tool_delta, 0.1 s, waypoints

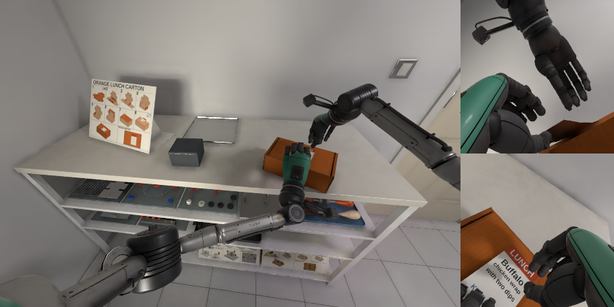R 298 337 507, -9 100 -1, 22 3 98, 14, tips 15 32 124, 21 61 125, 4 61 125, -13 62 122, -28 64 109. L 239 355 454, 31 28 91, -9 96 -27, 22, tips 15 -28 124, 21 -65 125, 4 -65 125, -12 -66 122, -27 -68 110. Base. Head 9 33. Camera 1369, -1 60 80, 100 1 0

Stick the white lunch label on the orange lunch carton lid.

R522514532499501500501t499499500i501500500m500500500r500500500l500500500 L500500500500500500499t499500500i500500500m500500500 B500500500 E501500
